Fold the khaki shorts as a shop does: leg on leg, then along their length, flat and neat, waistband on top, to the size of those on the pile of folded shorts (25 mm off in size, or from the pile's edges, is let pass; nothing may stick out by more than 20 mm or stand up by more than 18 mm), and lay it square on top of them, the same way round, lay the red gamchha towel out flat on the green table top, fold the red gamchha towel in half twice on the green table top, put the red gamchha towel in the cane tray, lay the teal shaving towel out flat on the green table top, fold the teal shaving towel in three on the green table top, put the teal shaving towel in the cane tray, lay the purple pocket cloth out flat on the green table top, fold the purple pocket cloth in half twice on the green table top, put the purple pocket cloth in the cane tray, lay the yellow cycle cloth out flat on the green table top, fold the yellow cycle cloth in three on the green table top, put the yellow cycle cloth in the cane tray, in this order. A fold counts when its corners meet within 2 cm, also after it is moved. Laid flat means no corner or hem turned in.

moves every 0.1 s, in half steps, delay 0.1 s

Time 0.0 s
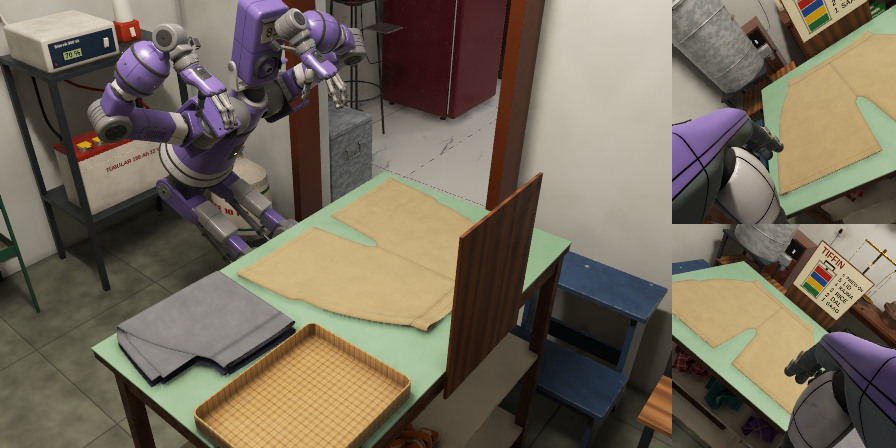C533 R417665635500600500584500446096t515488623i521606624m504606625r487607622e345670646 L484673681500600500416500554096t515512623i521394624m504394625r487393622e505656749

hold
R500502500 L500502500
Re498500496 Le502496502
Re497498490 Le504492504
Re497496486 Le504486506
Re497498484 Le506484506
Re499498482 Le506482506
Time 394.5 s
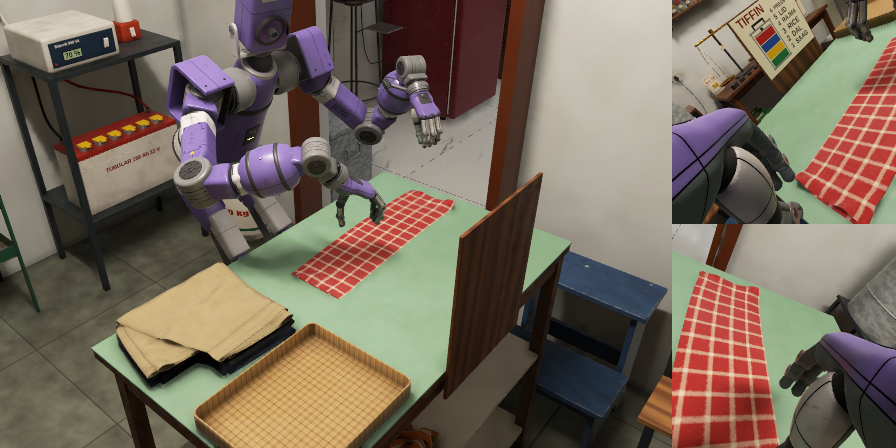C533 R507712586500600500594500535065t515507624i521587626m504586625r488587622e416683581 L557702674506598483468518593021t515471624i521436626m504436626r488435622e522719738

R527532546500472502500i500497500
R529538550500466500500t500506500i500498500m500498500
R527540548500466500500t500501500m499500500e539514514
R527542548500466500500m500501500
R527542546500468500500m500501500
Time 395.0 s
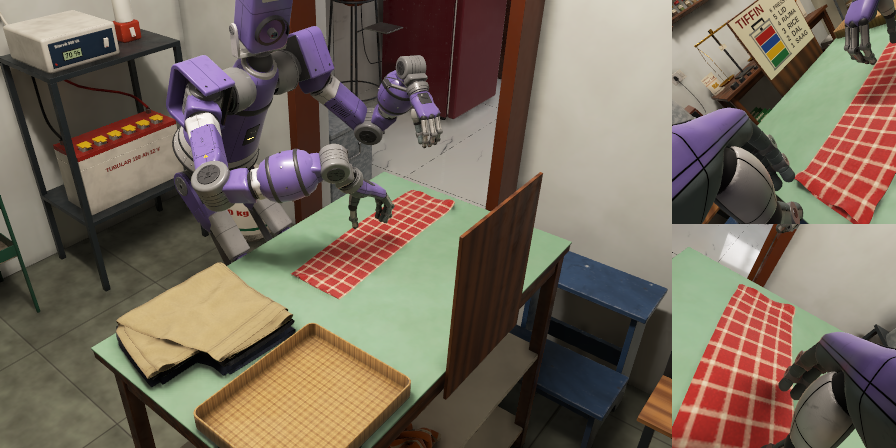C533 R514721598500600500581500559056t515512625i521584626m504583625r488584622e426687584 L557702674506598483468518593021t515471624i521436626m504436626r488435622e522719738

R525548547502468498500t500498500
R522548541502470498500t500499500
R514546527500478498500
R505540512500488500500
R500524500
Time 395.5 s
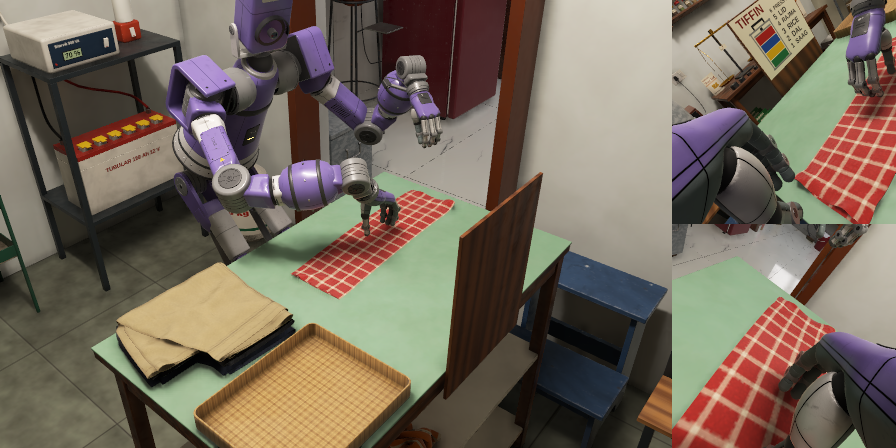C533 R519732607501600500564499577058t515511624i521583626m504584625r488584622e434692589 L557702674506598483468518593021t515471624i521436626m504436626r488435622e522719738

hold
hold
R500500500
hold
R500504500
R500506500
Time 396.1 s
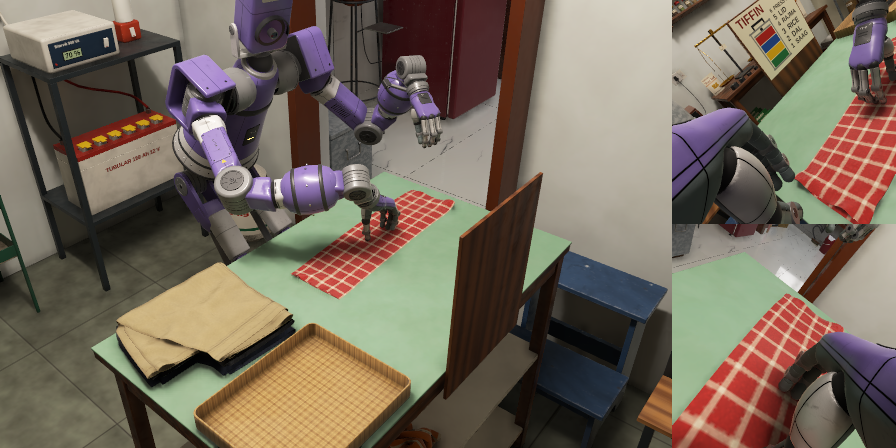C533 R519735607500600501564499577058t515511624i521583626m504584625r488584622e434693590 L557702674506598483468518593021t515471624i521436626m504436626r488435622e522719738

R500510500
R500512500
R500512500
R500508500
hold
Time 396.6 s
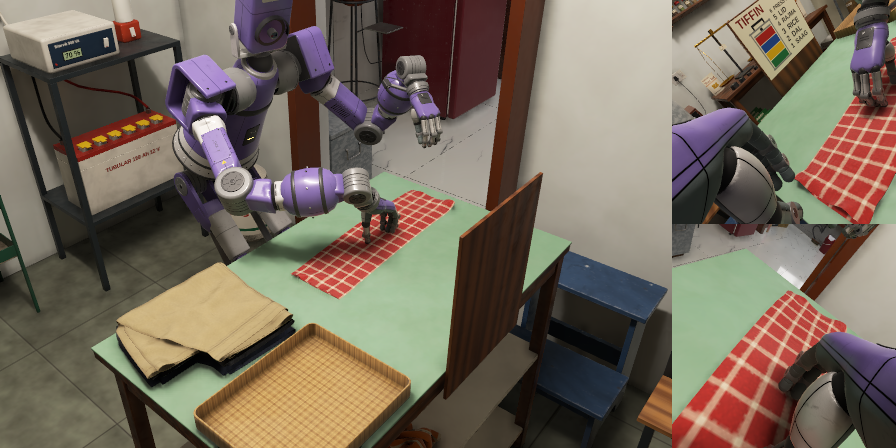C533 R520737607501600501564499577058t515510624i521583626m504583625r488584622e434694590 L557702674506598483468518593021t515471624i521436626m504436626r488435622e522719738

hold
Rt500506500i500495500m500494500r500494500
Rt500511500i500489500m500489500r500489500
Rt500512500i500489500m500488500r500488500
Rt500511500i500495500m500495500r500495500
Rt500504500i500494500m500495500r500496500
Rt500504500
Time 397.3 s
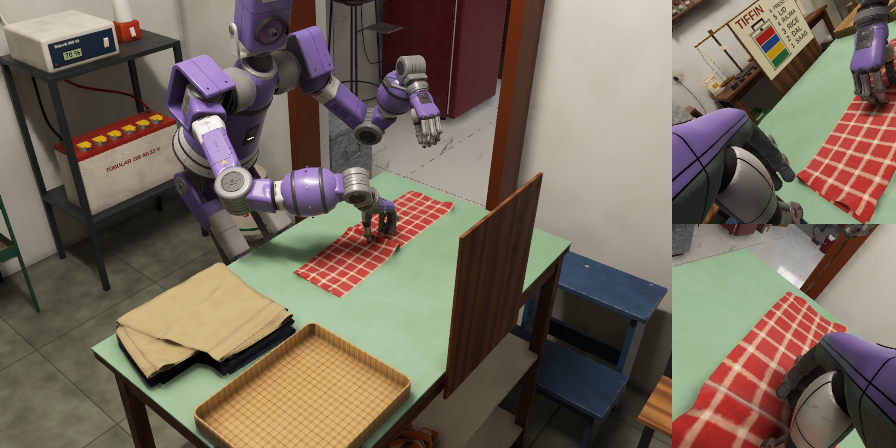C533 R520737607500600500564499577039t515519625i521573626m504573625r488572622e434694590 L557702674506598483468518593021t515471624i521436626m504436626r488435622e522719738

Rt500505500
Rt501508499i500495499r500495500
Rt502521495i500488497m500494498r500493500
Rt502526493i500485496m500492498r500493500
Rt501515496i500491498m500494499r500495500
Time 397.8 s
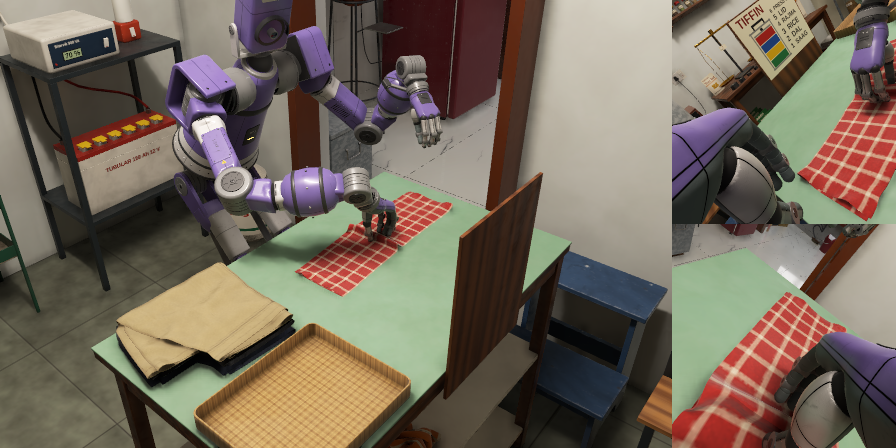C533 R520737607500600500564499577019t516531623i521563624m504567624r488566622e434694590 L557702674506598483468518593021t515471624i521436626m504436626r488435622e522719738

Rt500502500i500497500r500496500
Rt499496502i500500501r500496500
Rt499495502
Rt499496502i500501501m500499501r500497500
Rt500496501r500497500
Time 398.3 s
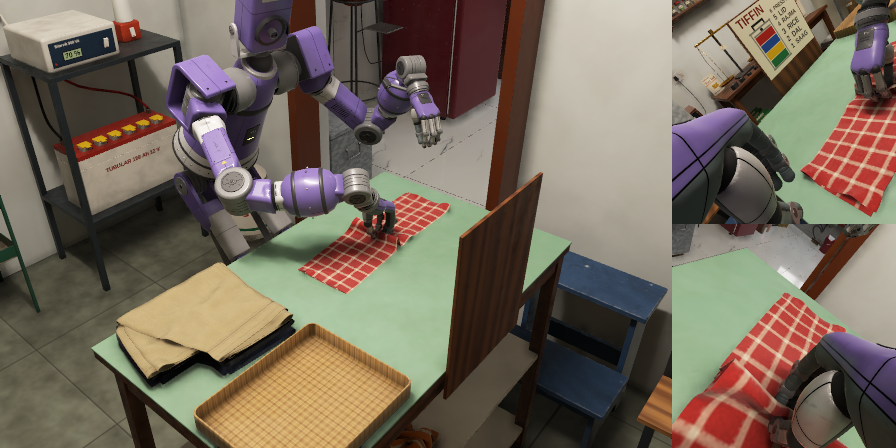C533 R520737607501600501564499577011t515535623i521559624m504563624r488559622e434694590 L557702674506598483468518593021t515471624i521436626m504436626r488435622e522719738

hold
Rt500497501r500498500
Rm500499500
Rt500499500
Rt501509498i500495499m500496499
Rt502521493i499488496m500493498
Rt503530487i499483493m500490496
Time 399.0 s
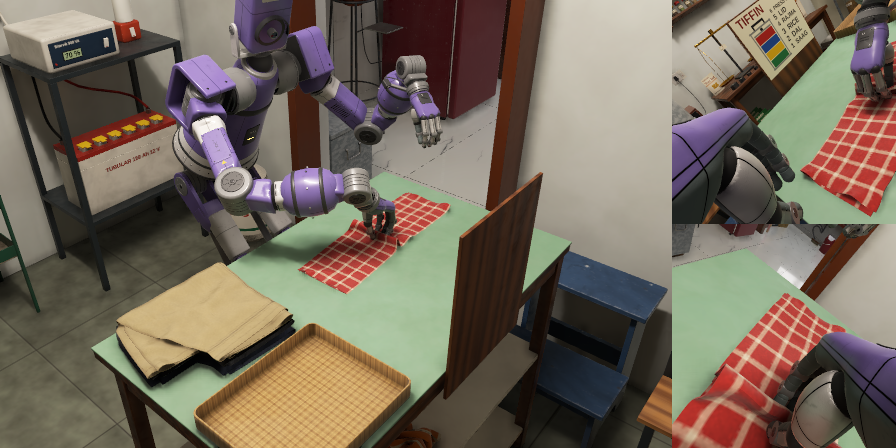C533 R520737607501600501564499577008t516536623i521557624m504561625r488556622e434694590 L557702674506598483468518593021t515471624i521436626m504436626r488435622e522719738

Rt503527487i499484493m501490496r500498500
Rt502525487i499483493m501490496
R500502500t501525488r500498500
Rr500498500
Rt501524488i500481492m500492497r500498500
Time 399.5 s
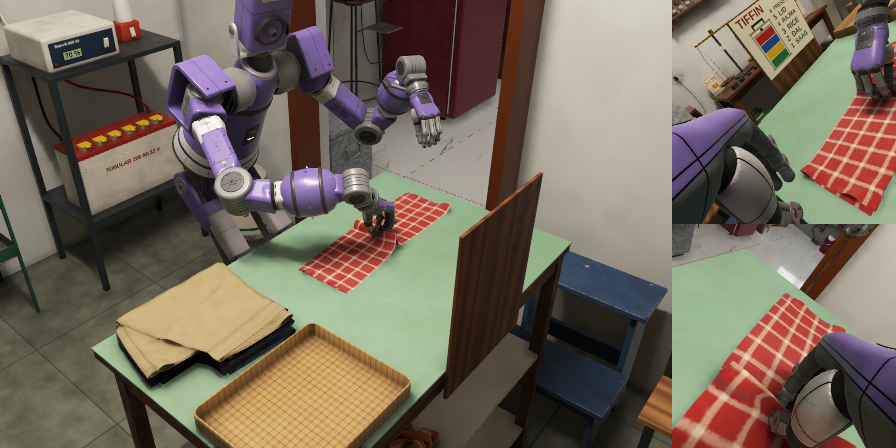C533 R519737607500600501564499577000t518543621i519557625m504556624r488554622e434694590 L557702674506598483468518593021t515471624i521436626m504436626r488435622e522719738

Rt501525487r500498500
Ri501480491
Ri502479491m501492497r500498500
hold
hold
R500494500t502525487
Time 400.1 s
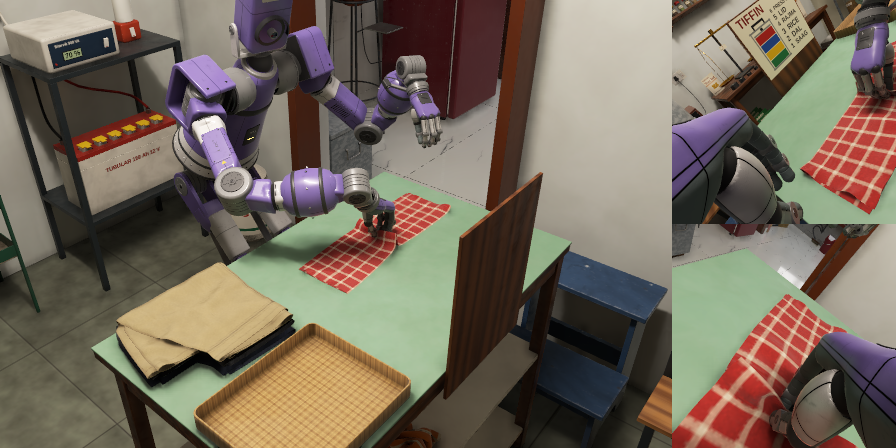C533 R519737607500600501564499577000t517543621i516557625m504554624r488551622e434694590 L557702674506598483468518593021t515471624i521436626m504436626r488435622e522719738

R500484500
R500470500
R500460500m501493497
R500456500t502525487i504478491
R500456500
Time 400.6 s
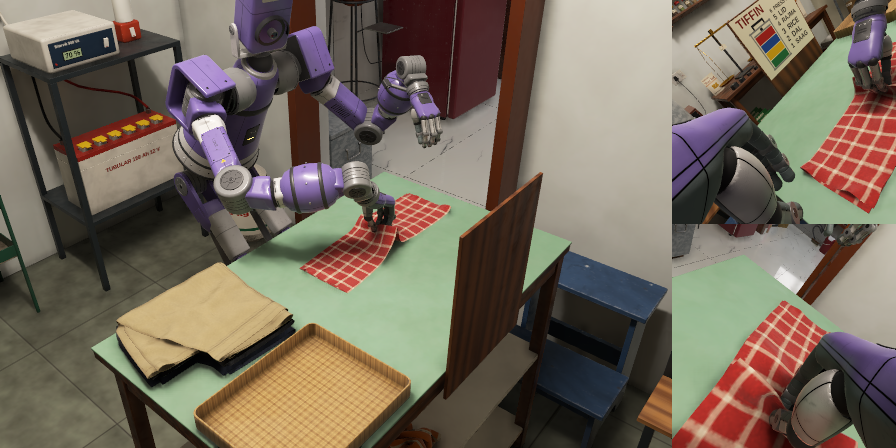C533 R519730607500600501564499577000t518543621i516557625m504554624r488551622e434691589 L557702674506598483468518593021t515471624i521436626m504436626r488435622e522719738

R500458500m500492496r500499500e502476492
R500458500t501526487
R500458500
R500458502i503477490
R498464502t502526486
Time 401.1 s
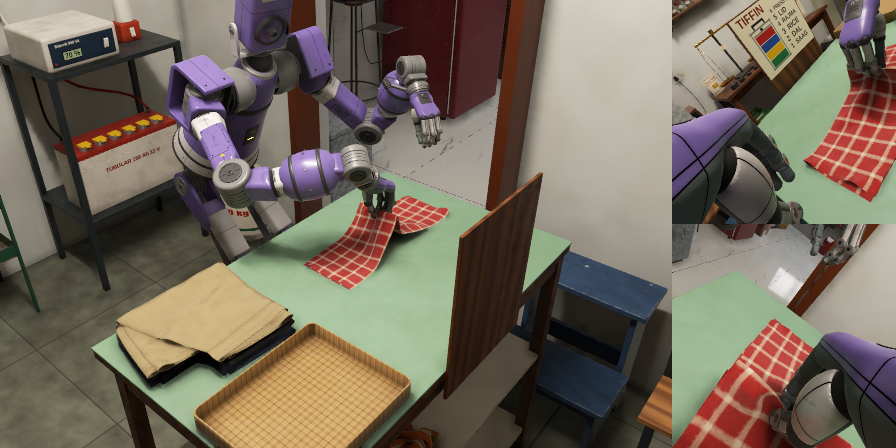C533 R519719607500600501564499577000t518543622i516558626m503554624r488550622e435685587 L557702674506598483468518593021t515471624i521436626m504436626r488435622e522719738

R498476502m501492496r500499500
R500486500t500526486
hold
hold
hold
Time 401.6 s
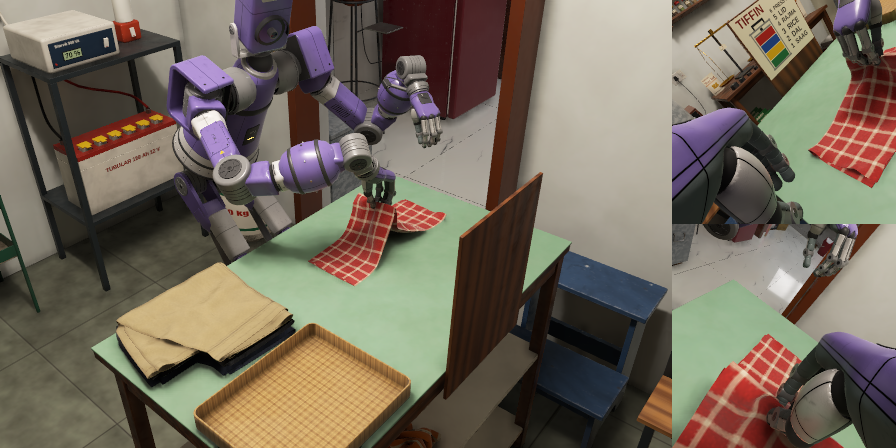C533 R519715607500600501564499577000t520543622i520558626m504553624r488549622e435684587 L557702674506598483468518593021t515471624i521436626m504436626r488435622e522719738

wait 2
R500488500
R500474500
R498456500
R498446502
R498440502
R498442502
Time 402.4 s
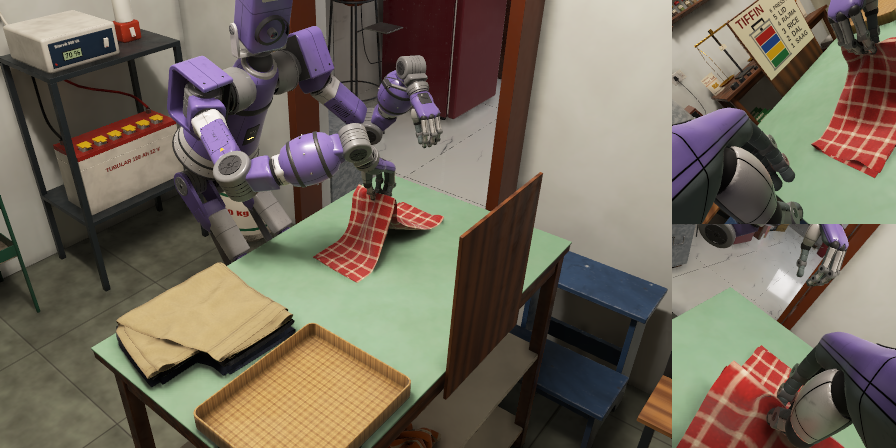C533 R519705607500600501564499577000t520543622i520558626m504553624r488549622e437679586 L557702674506598483468518593021t515471624i521436626m504436626r488435622e522719738

R498440502e506466496
R498440502e506464496
R496440502
R496436504
R496436504
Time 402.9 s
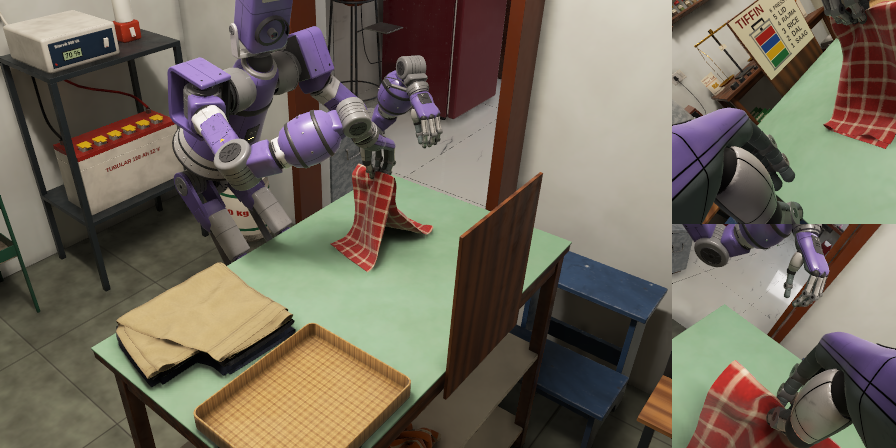C533 R518690608500600501564499577000t520543622i520558626m504553624r488549622e439671585 L557702674506598483468518593021t515471624i521436626m504436626r488435622e522719738

R494436504
R490438505
R488444507
R485452509
R481460513500502500500
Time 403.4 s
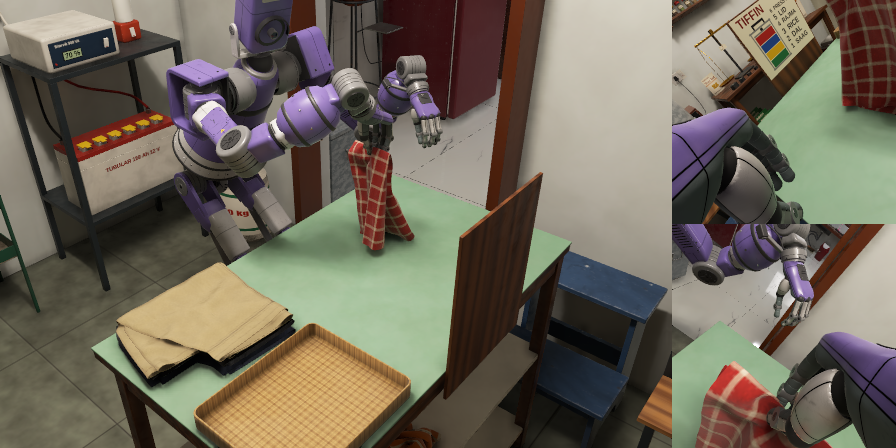C533 R516674609501600501564499577000t520543622i520558626m504553624r488549622e440663586 L557702674506598483468518593021t515471624i521436626m504436626r488435622e522719738

R467468518
R457472523498504500500e469486486
R457482521
R467488518500502502500
R481496511
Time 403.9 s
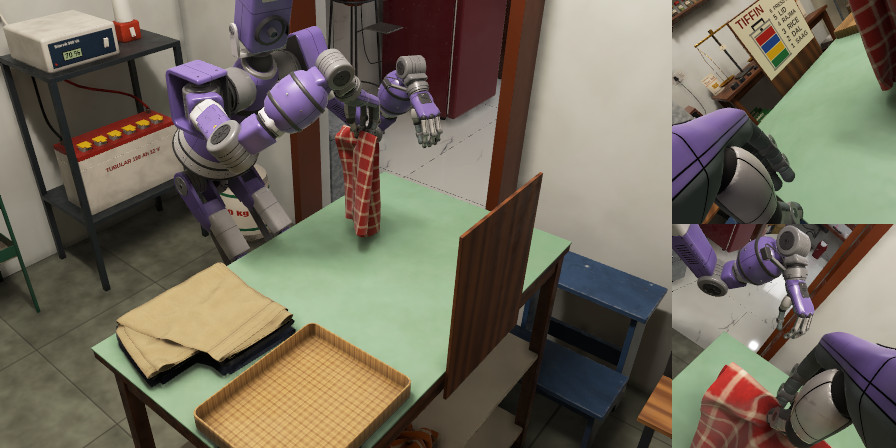C533 R507667614501600499566500575000t520543622i520558626m504553624r488549622e434661583 L557702674506598483468518593021t515471624i521436626m504436626r488435622e522719738

hold
hold
hold
hold
hold
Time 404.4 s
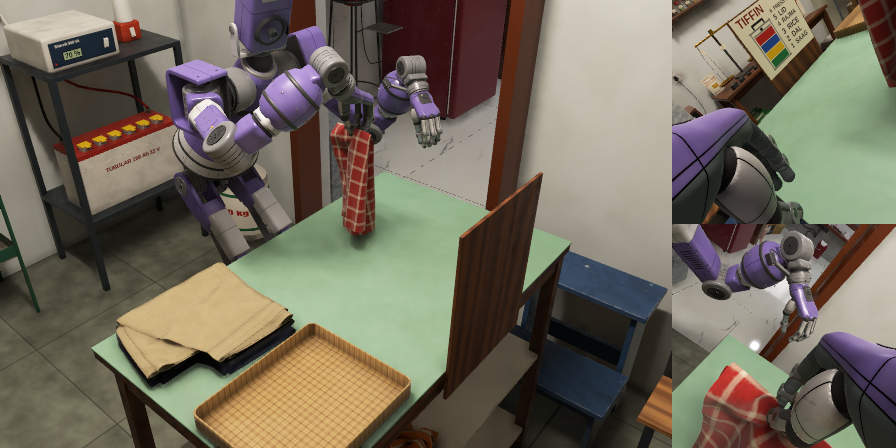C533 R505667615500600500566500575000t520543622i520558626m504553624r488549622e434661583 L557702674506598483468518593021t515471624i521436626m504436626r488435622e522719738

hold
hold
hold
hold
hold
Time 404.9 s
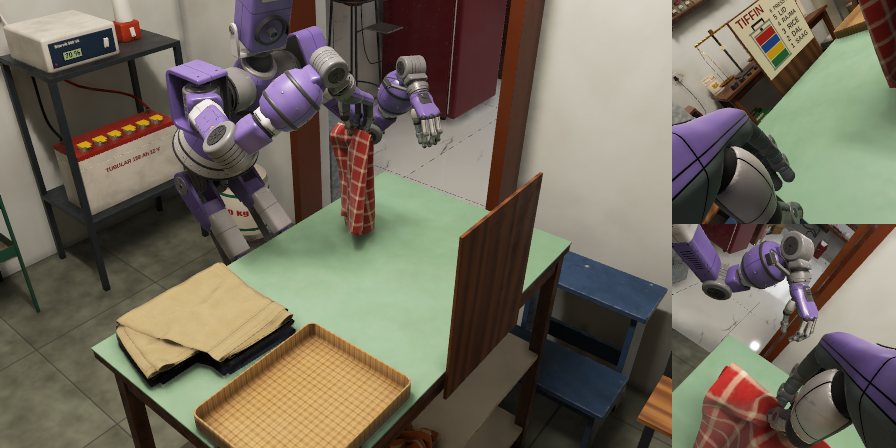C533 R505667615500600500566500575000t520543622i520558626m504553624r488549622e434661583 L557702674506598483468518593021t515471624i521436626m504436626r488435622e522719738

hold
hold
hold
hold
hold
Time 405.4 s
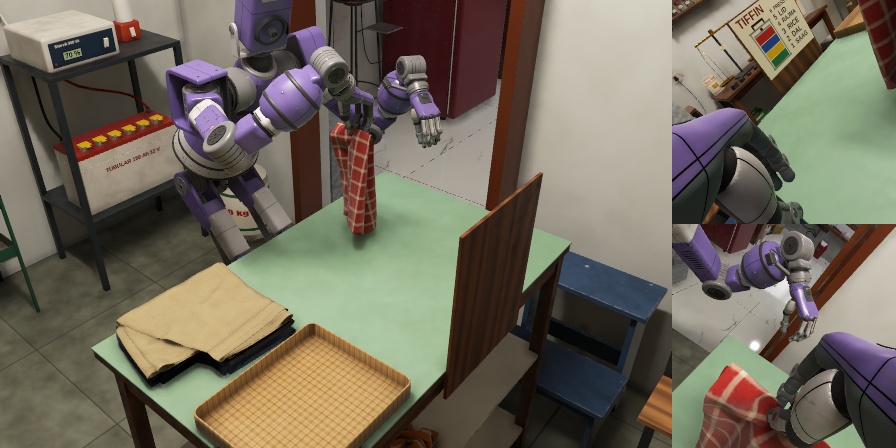C533 R505667615500600500566500575000t520543622i520558626m504553624r488549622e434661583 L557702674506598483468518593021t515471624i521436626m504436626r488435622e522719738

hold
hold
hold
hold
hold
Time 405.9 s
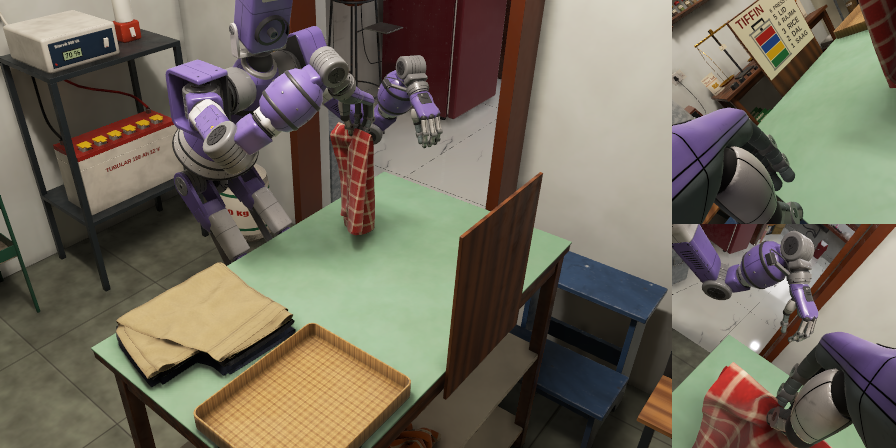C533 R505667615500600500566500575000t520543622i520558626m504553624r488549622e434661583 L557702674506598483468518593021t515471624i521436626m504436626r488435622e522719738

hold
hold
hold
hold
hold
